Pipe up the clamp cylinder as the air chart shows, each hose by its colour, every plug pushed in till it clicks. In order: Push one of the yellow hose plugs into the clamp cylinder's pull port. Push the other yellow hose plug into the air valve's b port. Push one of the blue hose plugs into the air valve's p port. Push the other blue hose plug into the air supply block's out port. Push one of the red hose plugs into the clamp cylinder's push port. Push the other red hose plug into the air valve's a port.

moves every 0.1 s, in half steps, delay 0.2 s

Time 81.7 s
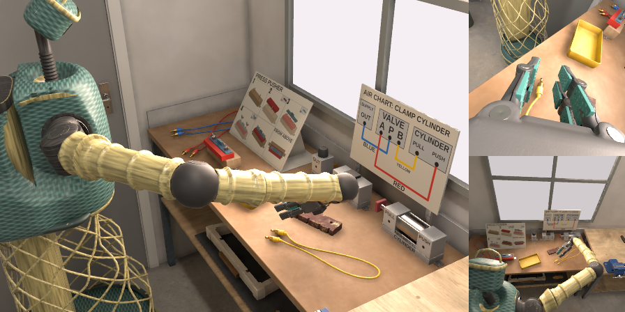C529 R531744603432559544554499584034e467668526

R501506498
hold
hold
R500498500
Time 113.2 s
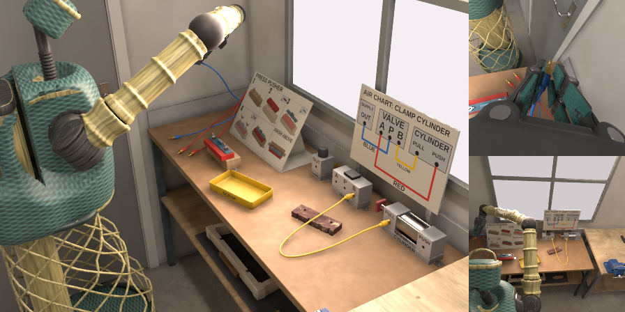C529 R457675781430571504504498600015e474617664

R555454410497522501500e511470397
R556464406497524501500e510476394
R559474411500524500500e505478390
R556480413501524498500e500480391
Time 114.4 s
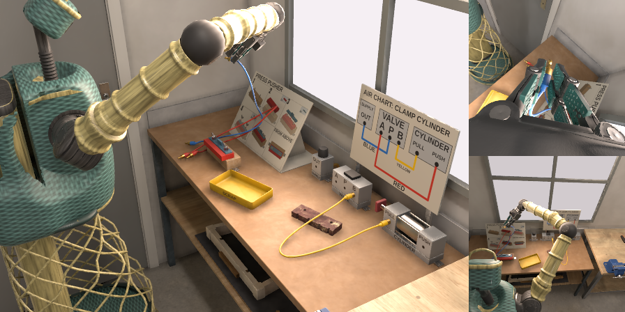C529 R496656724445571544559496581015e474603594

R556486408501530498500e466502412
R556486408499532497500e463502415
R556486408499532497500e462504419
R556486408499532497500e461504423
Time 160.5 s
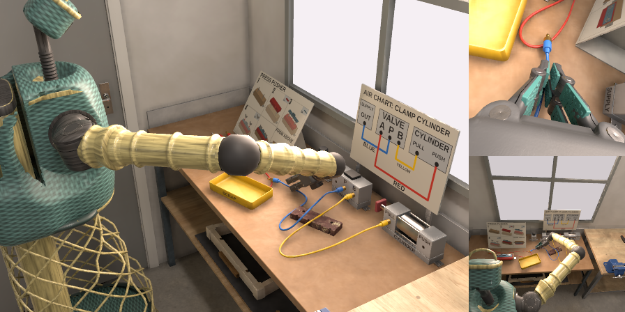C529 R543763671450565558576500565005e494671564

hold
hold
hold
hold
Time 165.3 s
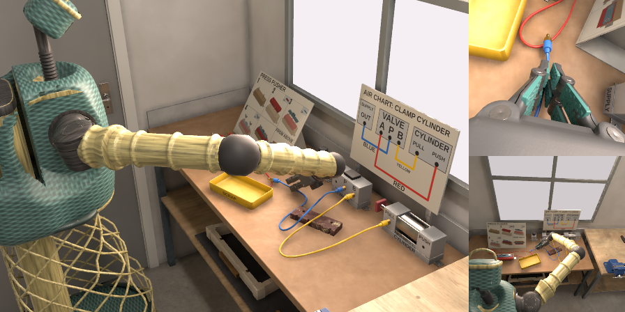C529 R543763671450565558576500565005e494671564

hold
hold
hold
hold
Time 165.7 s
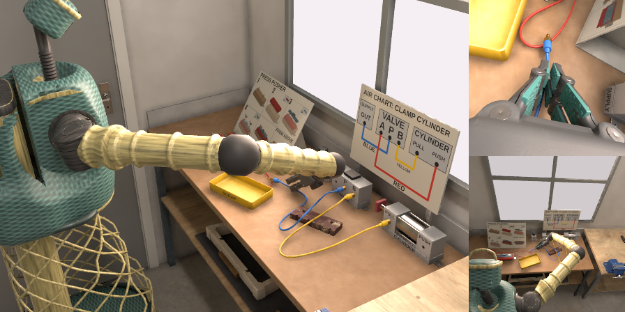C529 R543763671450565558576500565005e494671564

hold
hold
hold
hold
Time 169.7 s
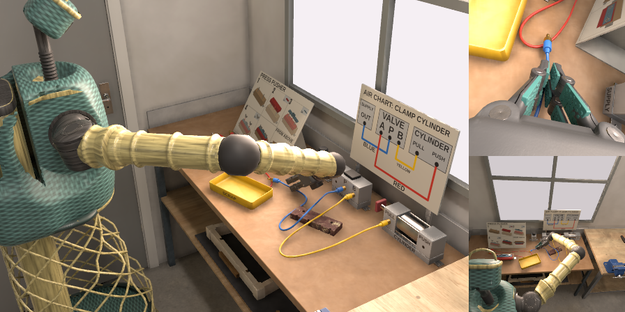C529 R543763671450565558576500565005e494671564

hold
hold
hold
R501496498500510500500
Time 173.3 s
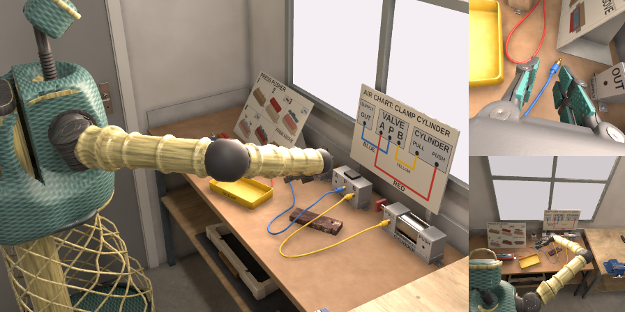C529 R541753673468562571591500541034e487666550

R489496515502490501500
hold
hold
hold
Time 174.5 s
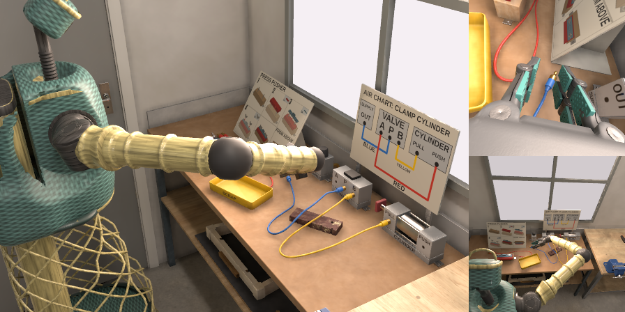C529 R539755683474559576595500532035e489667553

R505520512498524499500
R501524509498514499500
R502526507500506500500
R499526502
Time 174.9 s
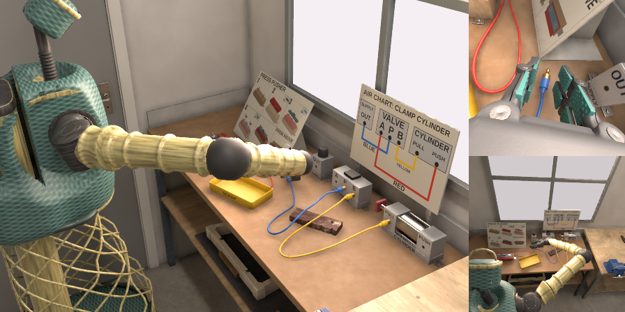C529 R540759686492560580600500510034e488666552

R500516500
hold
hold
hold
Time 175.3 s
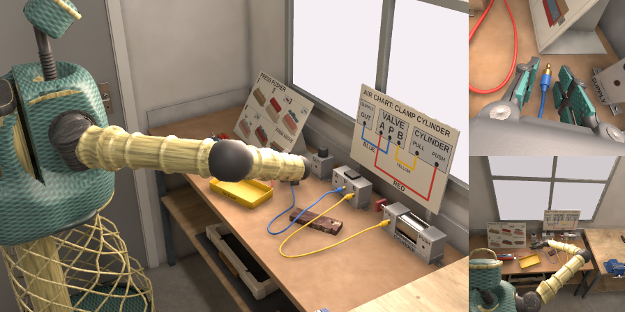C529 R541764687494560580600500507035e489668553

hold
R499498502500500500466
R497498501
hold
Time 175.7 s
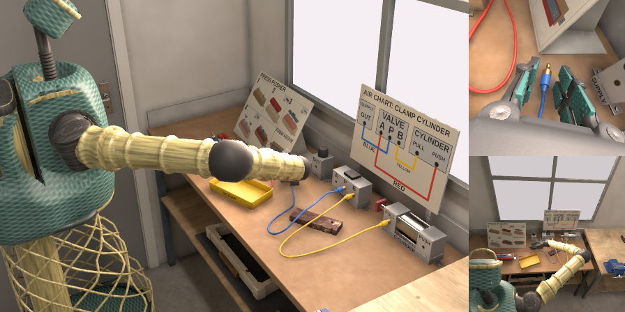C529 R541764687494560580600500507034e489668553

hold
R500500500
hold
hold
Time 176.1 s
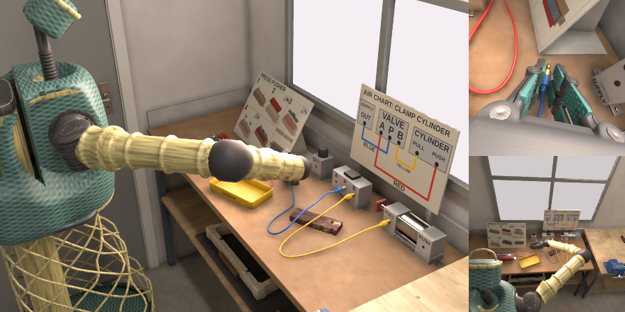C529 R540764687494560580600500507015e489668553

R500476500500504500500
R501456498500510500500
R501458498503530499500
R500472500503548499500
R500478500504558499500
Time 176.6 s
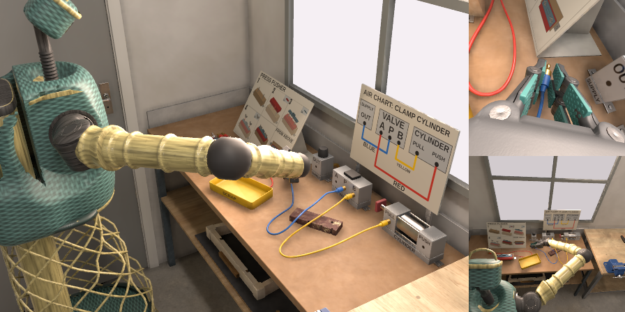C529 R541759686497560580600500503015e487665551

R503480499504560499500
R503480497503560497500
R504480495503560497500e505430552
R505488491503560497500e511442560
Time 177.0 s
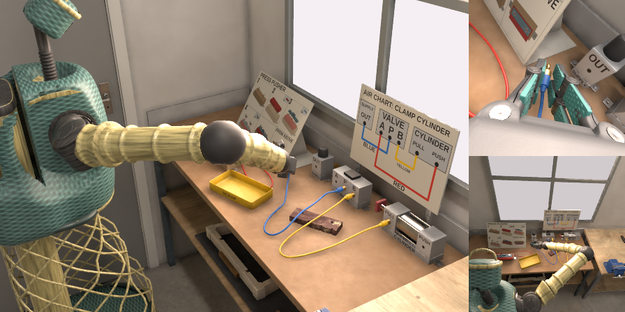C529 R541754686530557577593501464015e485652551

R505494489503560497500e517460566
R509502492501558496500
R513508498501550496500
R517516505501534498500
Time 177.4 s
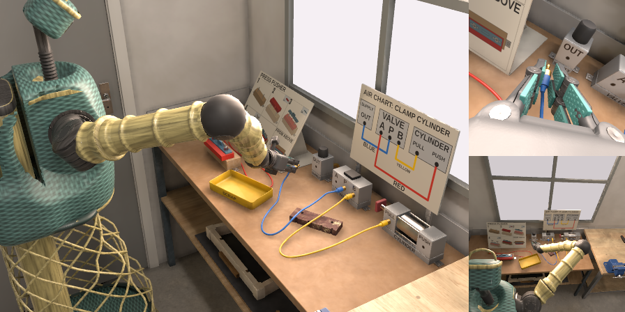C529 R543751684561554558568501427015e486641563

R518518510501518498500
R512512508500508500500
hold
hold
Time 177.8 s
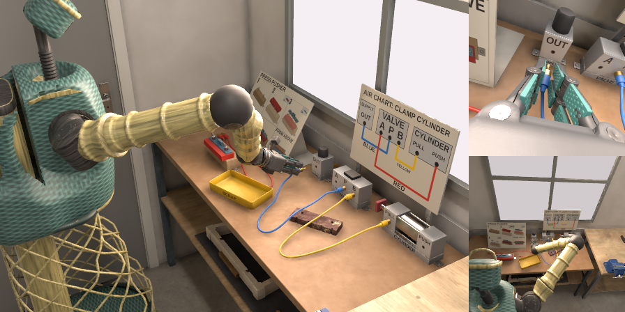C529 R546754684575552539546500411015e491641574

hold
hold
R520500508
R538500514498500499500
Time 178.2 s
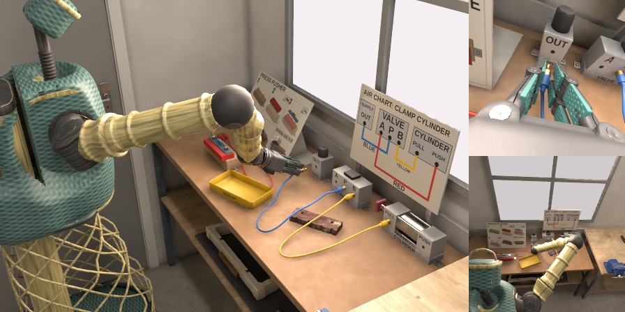C529 R547754685576553539545500411015e492641576

R541500515
R533500514
R526498510501498498500e504500516
R520498508e502498513
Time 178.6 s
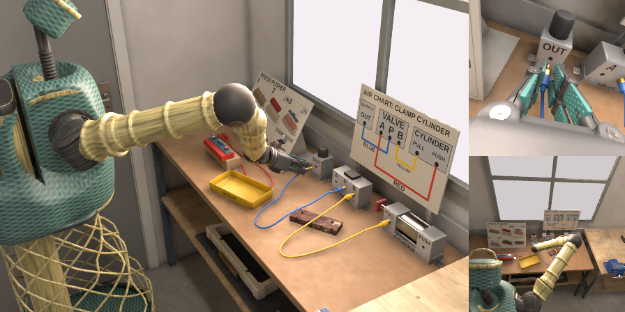C529 R553755687576553538545500411015e493641579

R516498509e503502511
R518498510501502498500
R520498510
R522496511501500496500
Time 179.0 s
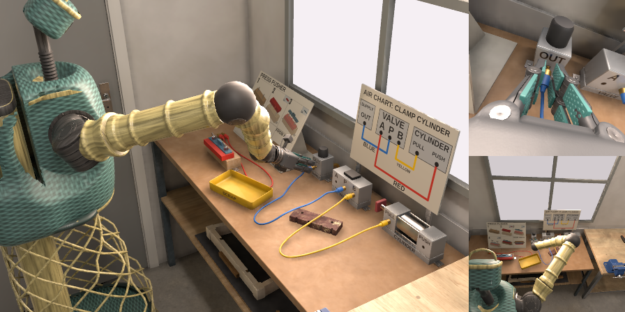C529 R558755689575553539546500411015e493641582

R526496512502500494500
R529496513
R525496514504500493500
hold
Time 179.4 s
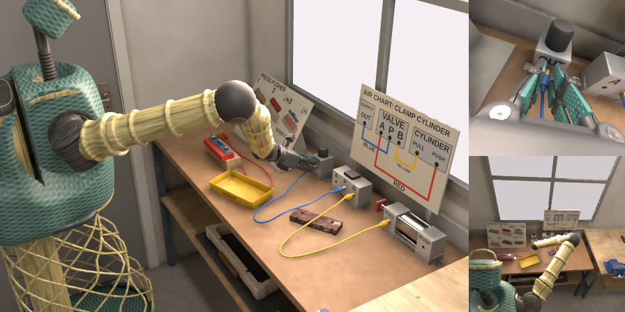C529 R560755690575553539546500411015e494641584

hold
R518496510502502494500
R510498507
R503498503501500496500
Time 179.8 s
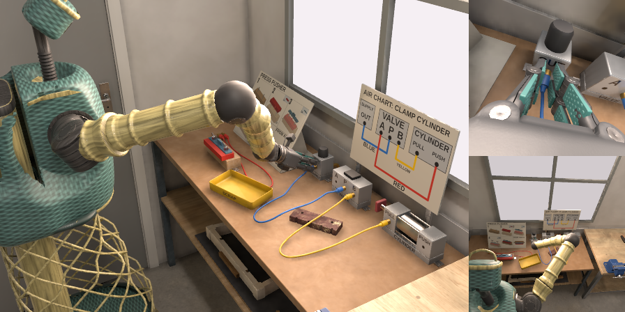C529 R560755690575553539546500411015e494642583

R498500499
R498500499
R497500501500500500500
hold
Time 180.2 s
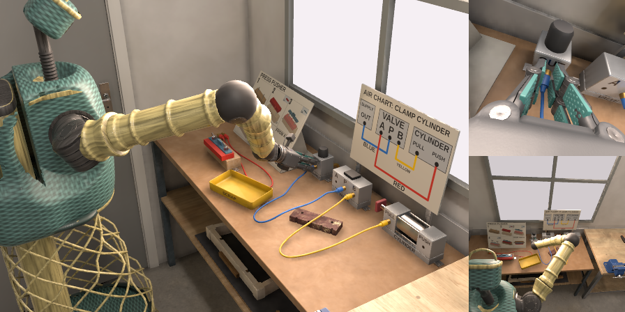C529 R560755690576553539546499411015e494641583

hold
R497500501500500500519
hold
R498498499
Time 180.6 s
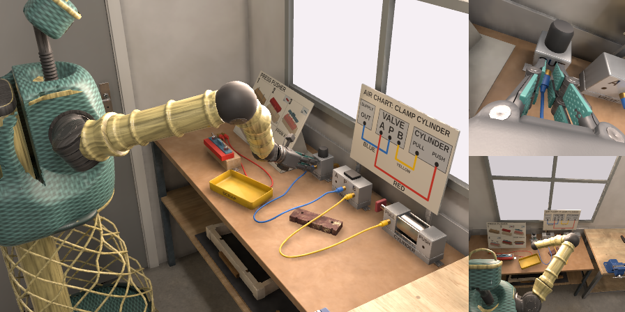C529 R560755690576552539546499411015e494642583

hold
R496496499
R485480493
R471460491
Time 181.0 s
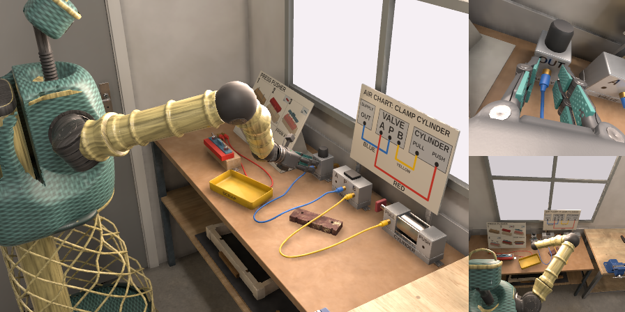C529 R560755690576552539546499411034e494642583

R449442495499494502500e473452473
R431436506499486502500e467444471
R423446524499474504500
R421460538496466505500
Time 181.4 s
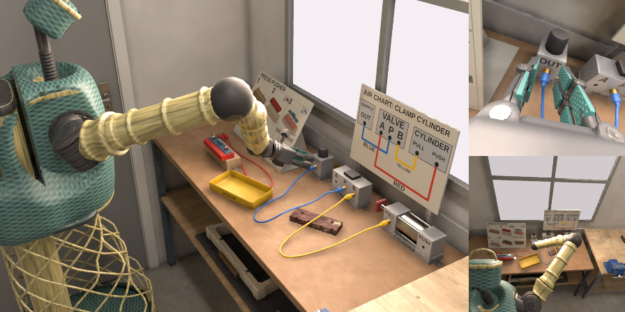C529 R553747688575553540547499412034e490636578

R423472547496460505500
R424480556496458505500
R427486559496458505500e493480510
R426490563496458505500e498482520
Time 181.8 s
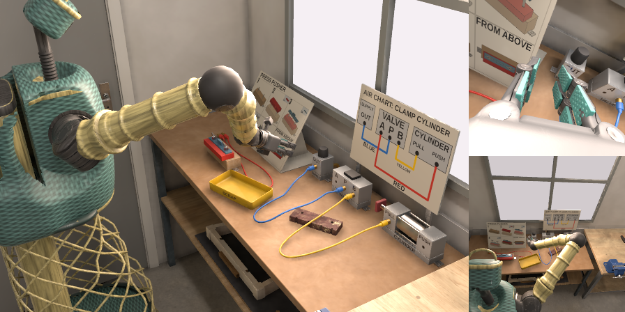C529 R536737695562555555567499425034e485627573

R429494566494458505500
R433496567495456503500
R434496570495456503500
R438498573495458503500
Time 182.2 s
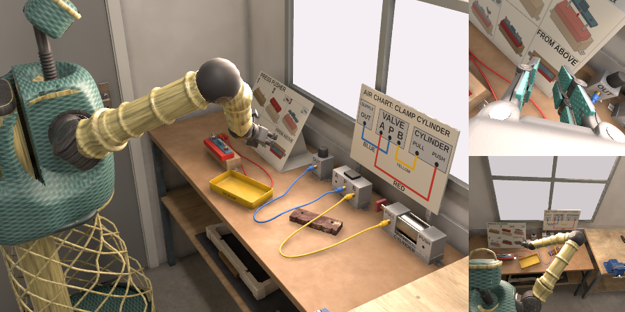C529 R520735708541559569586499449034e484622578

R441502576495458503500
R446504580495458503500
R452504581495458503500
R456508583494458500500
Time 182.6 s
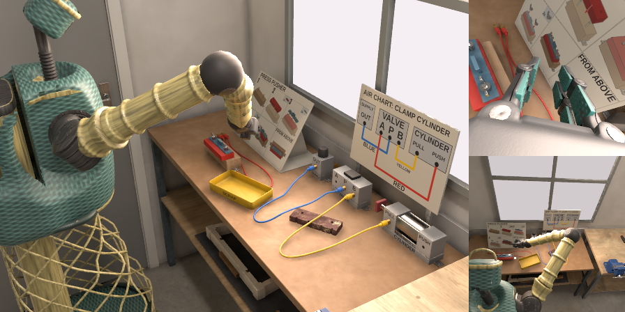C529 R507734724517563576598499479034e486622588

R461510586494458500500
R465512587496458501500
R468516584496458501500e521538580
R468522582494458498500e520544584
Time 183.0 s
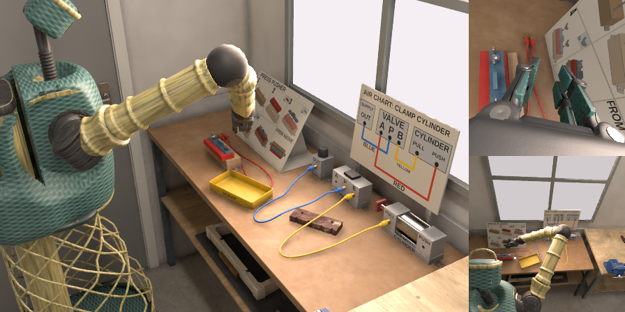C529 R497736742493566575599499510034e489623605

R468528582494460498500e518546591
R468532582496462499500e513548594
R472536577499470497500e508548588
R475540568499480497500e503542578
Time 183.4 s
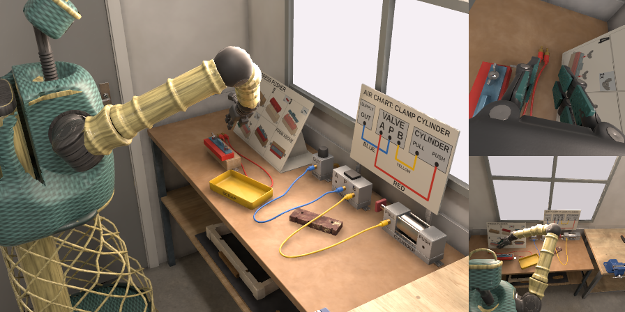C529 R489741760471570566591500541034e493631624

R480532552e501532559
R487524536500498500500
R495512517
R499502504
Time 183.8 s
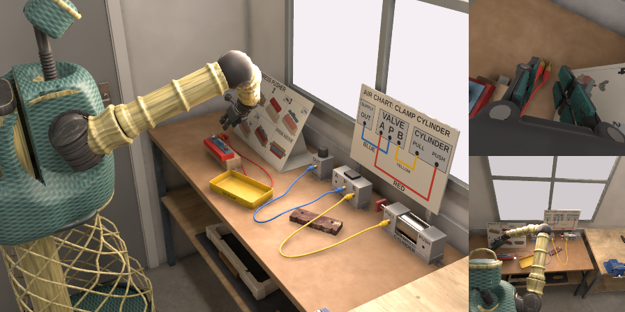C529 R484749775461571559583500556034e494641642

hold
hold
hold
hold
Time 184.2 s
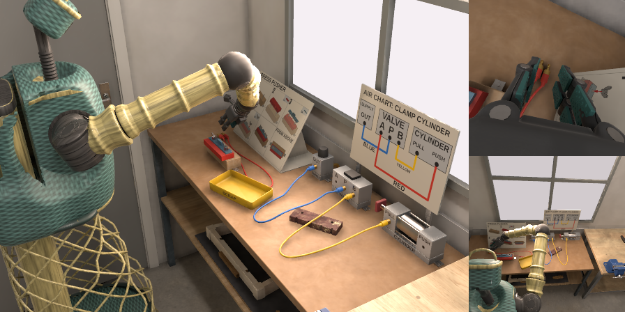C529 R483750777461571559583500556034e494642644

hold
hold
R500500500
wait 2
R506524508500506500500
R512548516500512500500
R510554516500510500500
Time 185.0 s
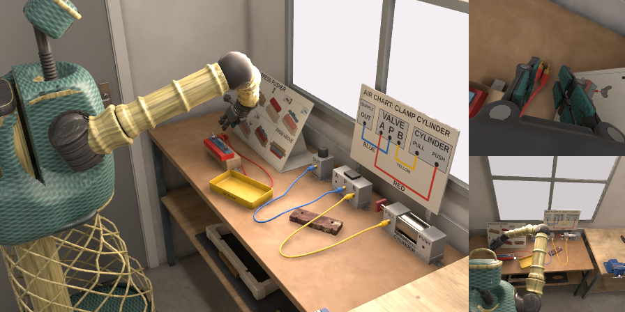C529 R483750777461571559583500556034e494642644

R507544511500506500500
R499534502
R492526498
R481516492
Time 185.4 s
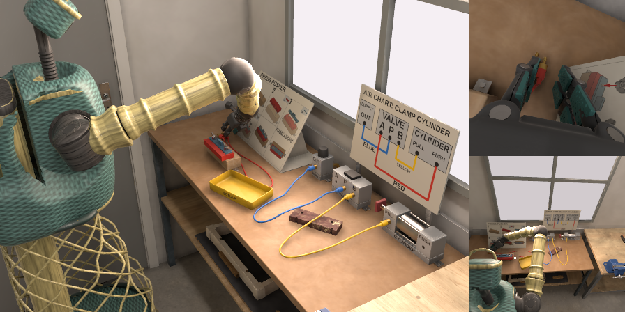C529 R485761780464571561587500550034e495649648

R476504490
R478502504
R486502519
R494502519
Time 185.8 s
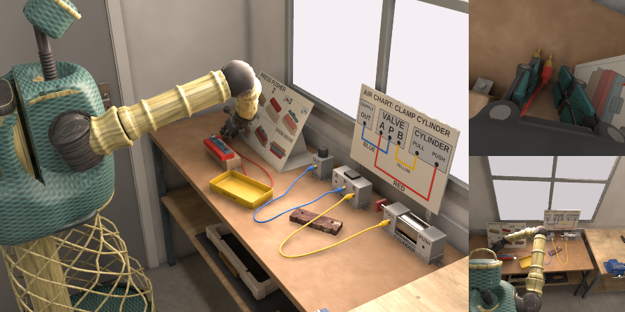C529 R482764779465571561587500550033e495650648

hold
hold
hold
hold
